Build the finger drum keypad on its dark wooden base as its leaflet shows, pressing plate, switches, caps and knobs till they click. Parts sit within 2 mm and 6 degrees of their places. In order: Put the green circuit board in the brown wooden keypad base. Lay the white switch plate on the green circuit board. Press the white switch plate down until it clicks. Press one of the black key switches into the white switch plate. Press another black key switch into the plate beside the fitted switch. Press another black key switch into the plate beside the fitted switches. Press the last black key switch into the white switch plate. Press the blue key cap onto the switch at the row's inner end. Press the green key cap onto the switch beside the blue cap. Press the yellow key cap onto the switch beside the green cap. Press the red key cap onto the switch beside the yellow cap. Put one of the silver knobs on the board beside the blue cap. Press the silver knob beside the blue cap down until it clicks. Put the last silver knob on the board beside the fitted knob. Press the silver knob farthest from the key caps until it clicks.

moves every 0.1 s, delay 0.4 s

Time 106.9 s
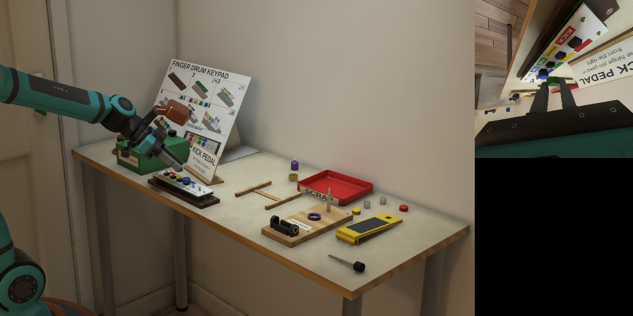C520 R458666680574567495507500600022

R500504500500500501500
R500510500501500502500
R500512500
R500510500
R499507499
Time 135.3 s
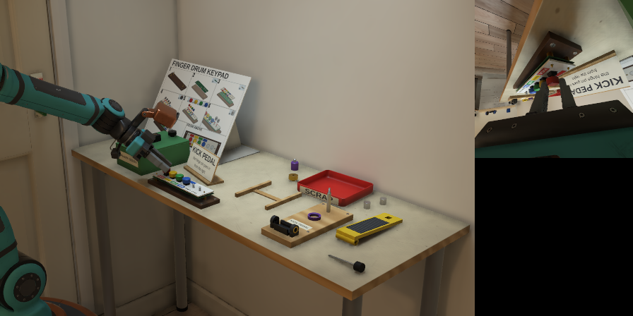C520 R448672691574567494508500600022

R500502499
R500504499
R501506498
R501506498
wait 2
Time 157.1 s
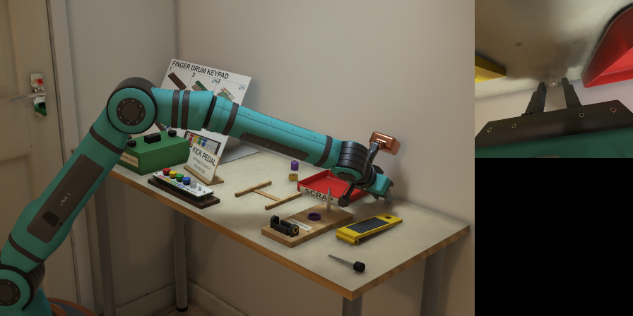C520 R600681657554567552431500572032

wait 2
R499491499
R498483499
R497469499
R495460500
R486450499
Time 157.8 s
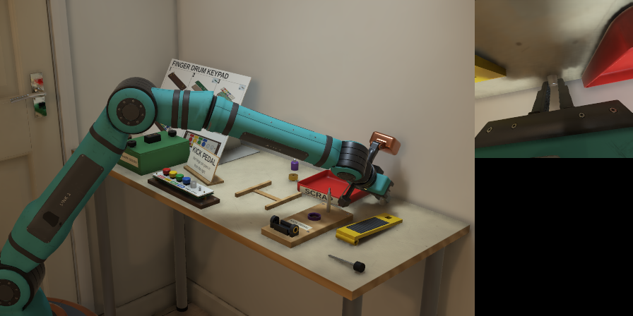C520 R600681657553567552431500572017

R474446499
R457454499
R444467500
R435481501500501500500
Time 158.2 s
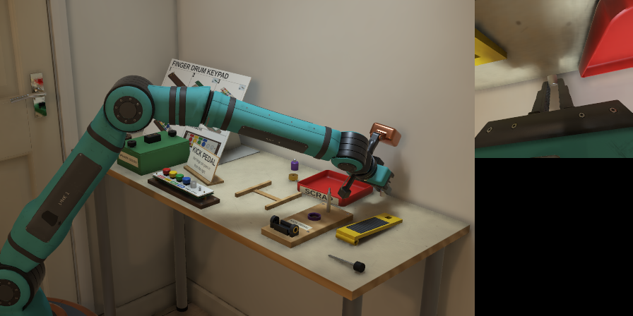C520 R599671657553567552431500572017

R432488501500503500500
R432493502500507501500
R432496502500512501500
R433497503500516501500
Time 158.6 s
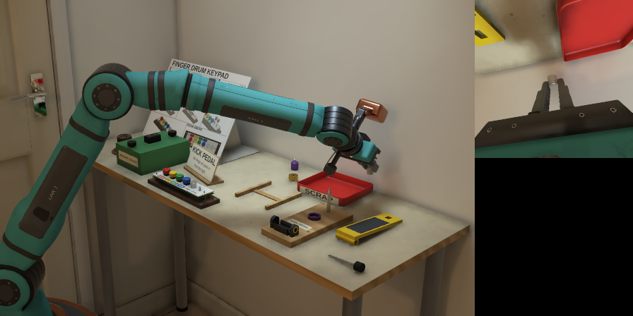C520 R584657657554567552431500572017

R432498502499518500500
R433498502499520500500
R434500502499521500500
R438500502500521500500
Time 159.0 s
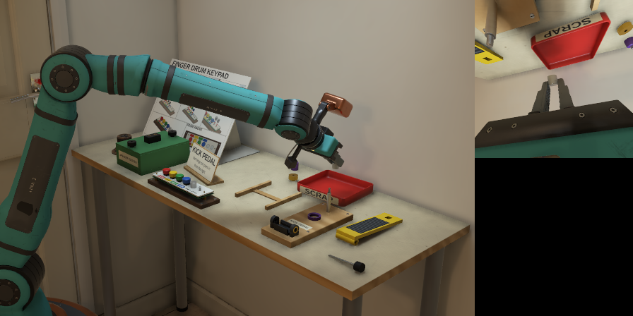C520 R563655657557567548437499577017

R444500502500520500500
R450500502500518500500
R455500502500517501500
R457500502500516501500
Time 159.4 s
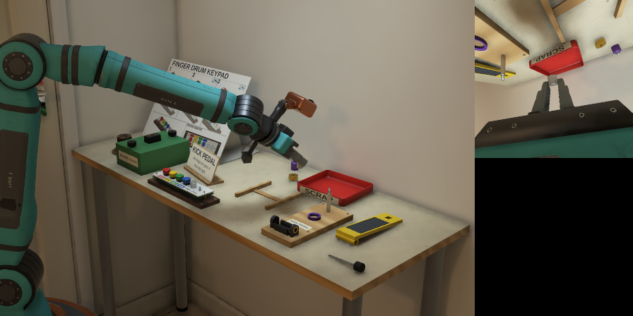C520 R537655658568567530460500592017

R457500502500515500500
R454501502500516500500
R450502502500517500500
R443503502500518500500
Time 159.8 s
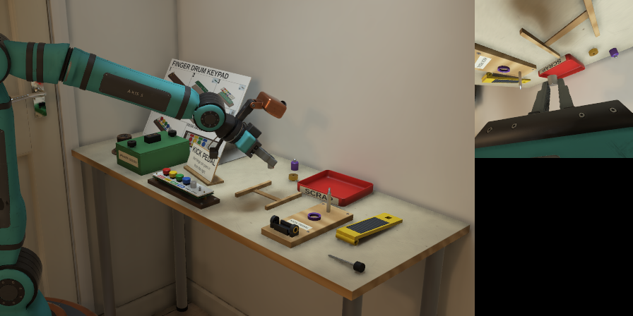C520 R519655659573567514481500598017

R438505502500519500500
R437507502500517500500
R441510502500515500500
R452514502500510501500
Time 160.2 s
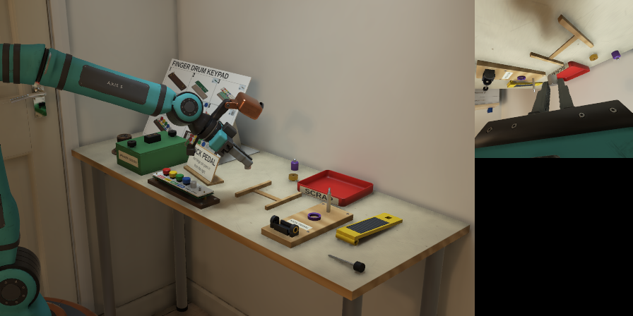C520 R503656660574567500501500600017

R464517502500507501500
R479516501
R490512501
R496506500
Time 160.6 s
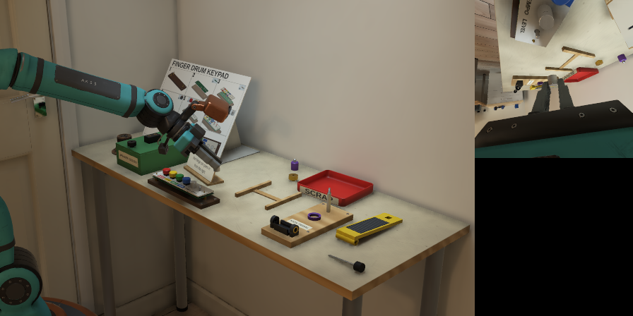C520 R481659661574566485520500598017

hold
hold
hold
hold
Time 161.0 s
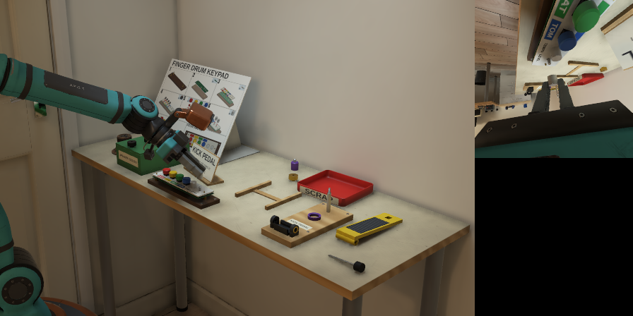C520 R474664662572567482525500597017

hold
R500499499
R500500499
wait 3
R499504499
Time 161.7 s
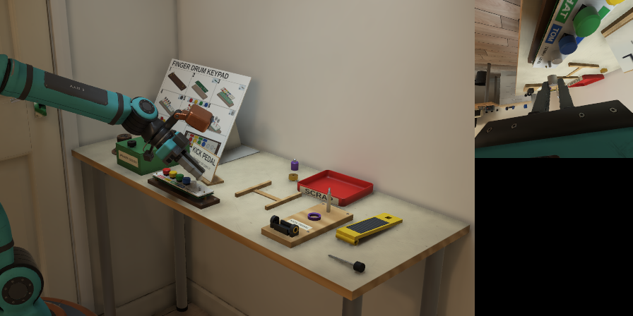C520 R474665662572567482525500597017

R499509499501500501500
R500511499
R500509499
R500507500
R499506500
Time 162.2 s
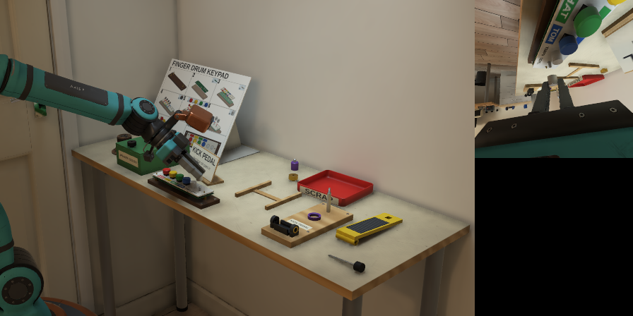C520 R474666662572567482525500597017

R499507500
R499508499
R499506499
hold
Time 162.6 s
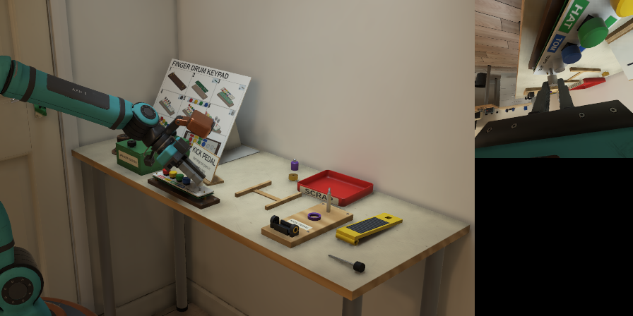C520 R474670662571568482525499597017

hold
hold
R499499500500500500510
R499499500500500500507
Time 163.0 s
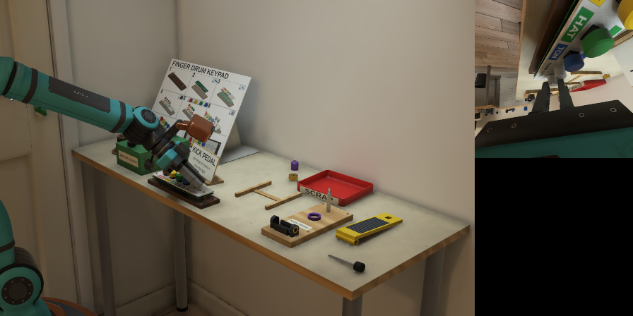C520 R474673662571568482525499597017

hold
hold
R500497499
R500493499
R500490499
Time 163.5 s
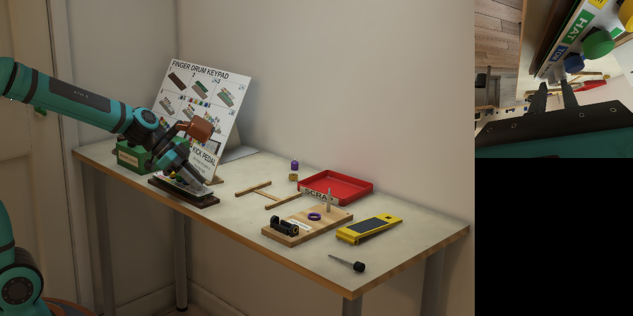C520 R474673662571568482525499597024

R499489499
R499491499
hold
hold
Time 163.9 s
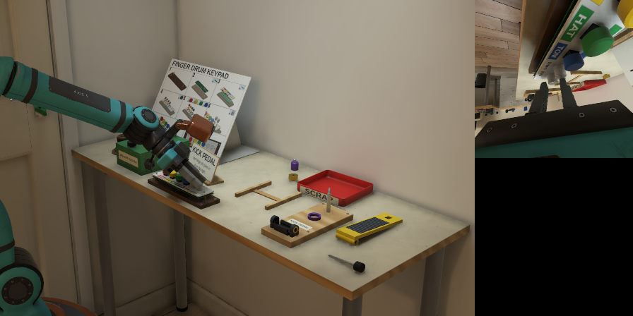C520 R474671662571568482525499597024

hold
R499499500500500500476
hold
hold
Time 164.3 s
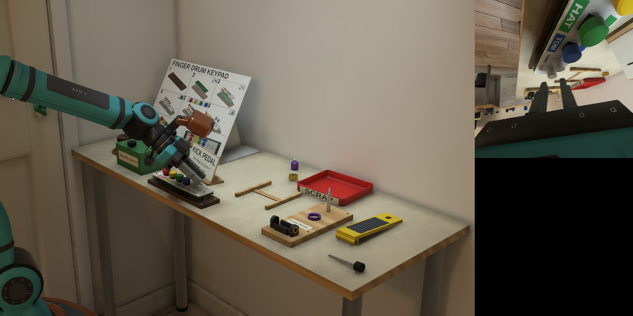C520 R474669662571568482525499597024

hold
hold
R500501500
R500504499
R500508499
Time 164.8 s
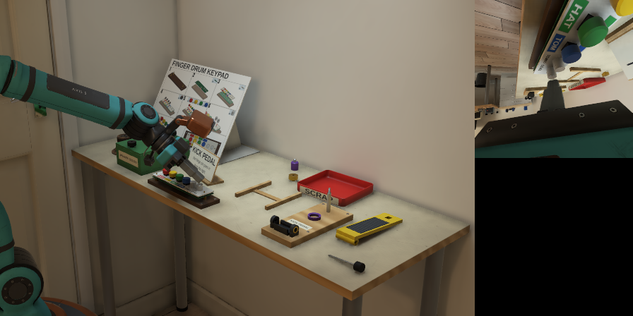C520 R474669662571568482525499597000

R501510499
R501511499
R502513499
R502514498
R501513498
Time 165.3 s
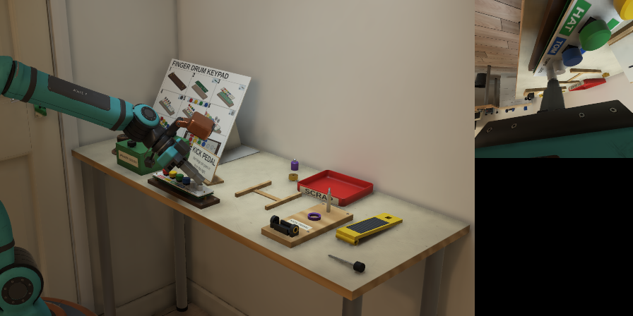C520 R474670662571568482525499597000

R500509499
R499504499
R499499500
R498494500
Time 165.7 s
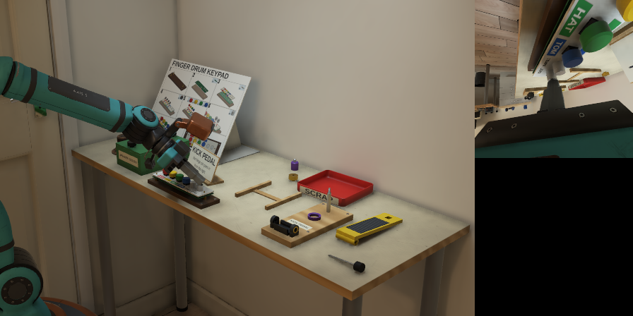C520 R475671662573566482525499597000

R498493499
hold
hold
R499498500
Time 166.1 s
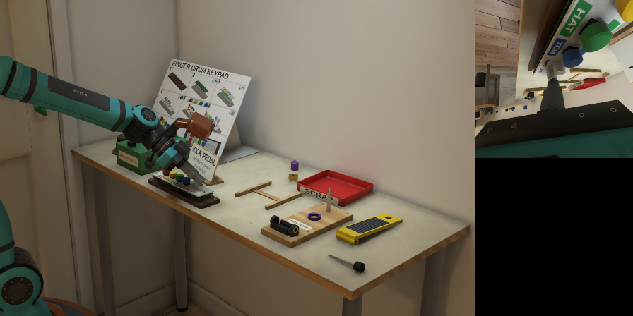C520 R475670662572567482525499597000

hold
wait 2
R499493500500500500540
R498486500500500500540
R494476501500500500540
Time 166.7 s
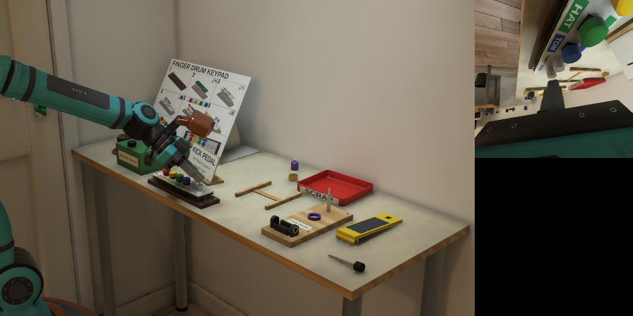C520 R474669662571568482525499597000

R489469502500500500533
R484462503
R482458504
R482462503
R484469503
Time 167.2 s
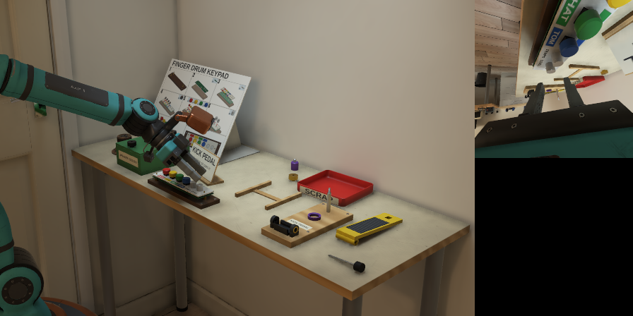C520 R473664662571568482525500597056

R488480502
R492488501
hold
R498498500
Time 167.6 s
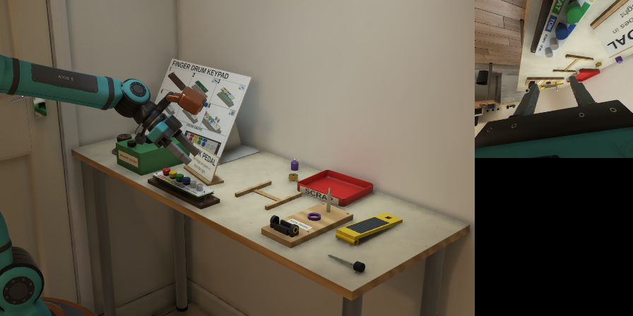C520 R467650664571568482525500597060

hold
hold
hold
hold
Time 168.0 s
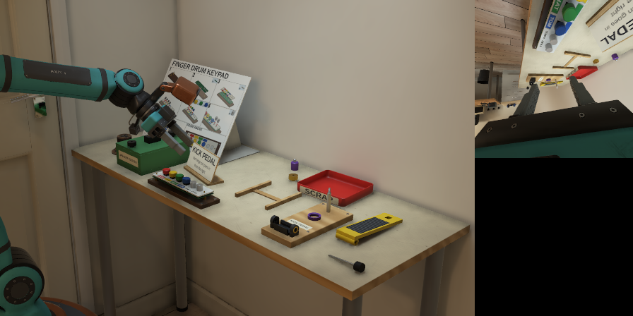C520 R465646664571568482525500597060

hold
hold
hold
hold
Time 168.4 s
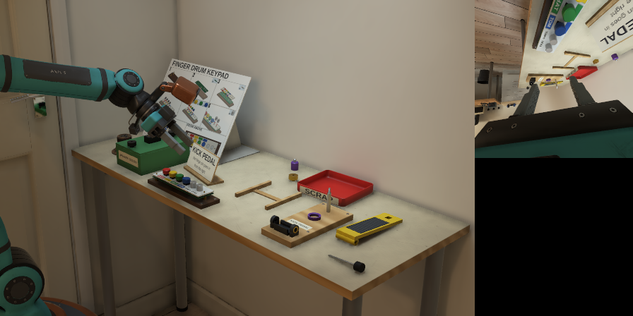C520 R465646664571568482525500597060

hold
hold
hold
hold
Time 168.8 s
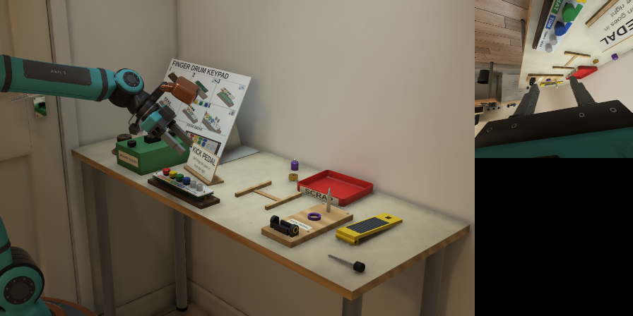C520 R465646664571568482525500597060

done
